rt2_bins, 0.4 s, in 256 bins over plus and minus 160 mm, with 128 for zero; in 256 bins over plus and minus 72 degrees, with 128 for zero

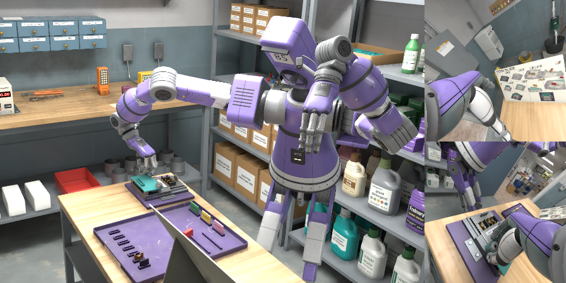R 176 -557 74, 0 0 -100, 17 99 1, 31, tips 15 24 124, 24 70 126, 6 70 125, -10 41 66. L 569 123 454, 0 0 -100, -100 0 0, 96, tips 15 12 123, 21 -106 124, 4 -106 125, -13 -107 122. Base. Camera 1639 302 834, -87 -35 -35, -39 92 4

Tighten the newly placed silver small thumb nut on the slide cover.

0 127 128 128 129 128 217 172 128 128 128 128 128 128 128 128 128 128 128 128 128 128 128 128 128 128 0 128 128 128 128 128 128 128 128 128 128 128 128 128 128 128
